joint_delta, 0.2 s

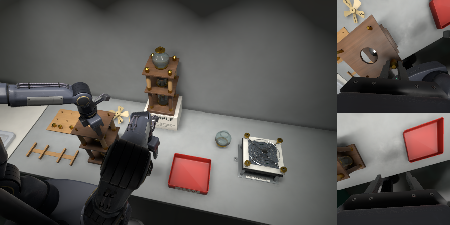R joints 15 3 14 124 -26 55 26, 328 -260 1051, 0 0 -100, -21 -98 0, 70. L joints -41 29 4 98 -17 68 15, 361 -32 1111, 0 0 -100, -62 -79 0, 21. Torso joints 586. Base. Camera -116 -468 1887, 63 15 -77, 21 -98 -2

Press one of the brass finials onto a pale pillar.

L501507499510497483502479
